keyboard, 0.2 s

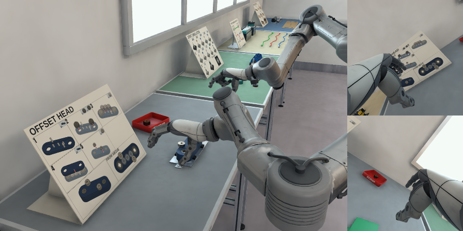R 203 495 1438, -42 88 24, -76 -48 43, 53, tips 11 3 134, 16 99 135, 7 47 80, -11 44 71. L -12 495 904, -46 87 16, 82 49 -29, 84, tips 10 -1 134, 25 -101 135, 7 -101 136, -11 -102 131. Base. Camera 654, 0 39 92, 100 -1 0

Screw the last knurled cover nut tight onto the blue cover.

R> w1 L> x1
